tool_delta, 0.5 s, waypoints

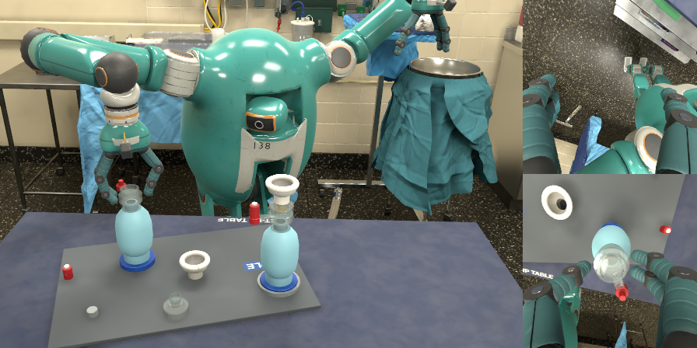R -247 474 889, 1 100 0, -95 1 -31, 49, tips 0 -33 145, 12 34 147, -12 33 146. L 418 286 1346, 0 100 0, -90 -1 -43, 126, tips 0 75 145, 12 -74 147, -12 -74 147. Base. Camera 647, 1 44 90, 100 -1 0

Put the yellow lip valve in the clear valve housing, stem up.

R494445460501499490507t500496500i500502500m500503500 L500500500 B500500500
